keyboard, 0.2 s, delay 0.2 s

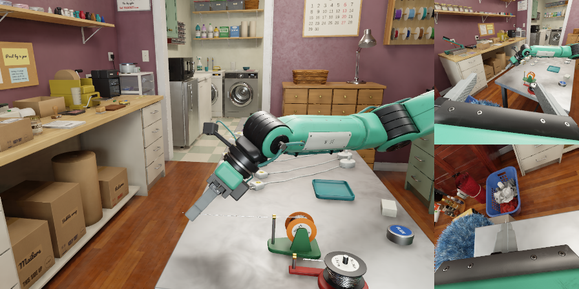R -50 296 545, -69 72 -13, 10 28 96, 0. L 191 76 69, -44 11 89, 88 23 41, 110. Camera 363, 0 28 96, 100 1 0

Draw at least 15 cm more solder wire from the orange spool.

R> a19 w2 j1
